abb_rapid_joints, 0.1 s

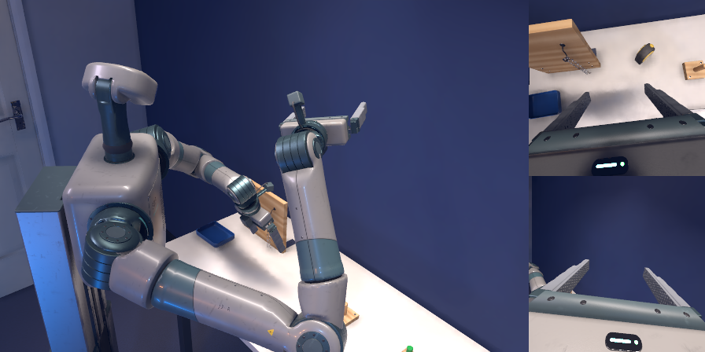R joints 76 25 -22 124 -102 70 10, 534 1 780, 38 92 -7, 91 -36 21, 128. L joints 17 57 -42 143 -151 108 98, 416 365 168, 33 26 -91, 62 -78 0, 128. Torso joints 861. Camera 333 -1094 1237, 4 87 -49, 100 -4 1
T_ROB_R: MoveAbsJ [75.7,24.6,-22.1,124.0,-102.2,69.5,10.2], vmax, fine, tool0;
T_ROB_R: g_MoveTo 128.0;
T_ROB_L: MoveAbsJ [17.3,57.4,-41.7,143.3,-150.6,107.9,97.6], vmax, fine, tool0;
T_ROB_L: g_MoveTo 128.0;
Set_torso [861.3];

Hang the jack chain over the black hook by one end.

Stop;
